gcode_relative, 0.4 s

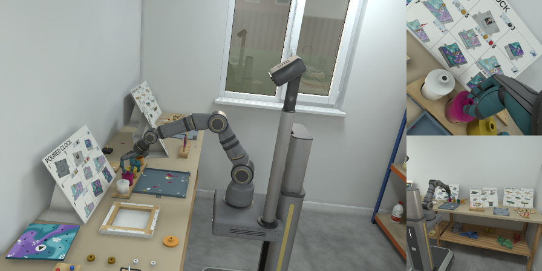R 602 1 902, 0 1 -100, 100 0 0, 12, tips 13 25 105, 18 49 106, 4 49 106. Base. Camera 228 1388 1625, 2 -94 -34, -99 -6 9

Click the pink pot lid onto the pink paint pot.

G91 G1 X-1.0 Y-0.3 Z-14.8 A0.0 B-0.3 C0.0 S0.0
M100 (thumb) 0.0 2.8 -1.1
M100 (index) 0.0 -0.5 -1.0
